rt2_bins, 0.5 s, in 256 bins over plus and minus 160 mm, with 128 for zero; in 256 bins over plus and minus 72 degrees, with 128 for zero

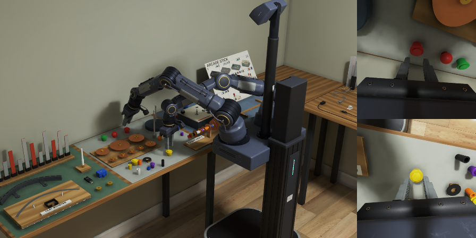R 320 366 60, 0 0 -100, -26 97 0, 29. L 683 370 64, 39 11 -91, -25 97 0, 29. Base. Camera -1454 1953 1372, 66 -61 -44, -68 -73 0

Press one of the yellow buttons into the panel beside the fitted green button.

0 129 128 111 128 128 128 187 128 127 111 128 128 128 188 128 128 128
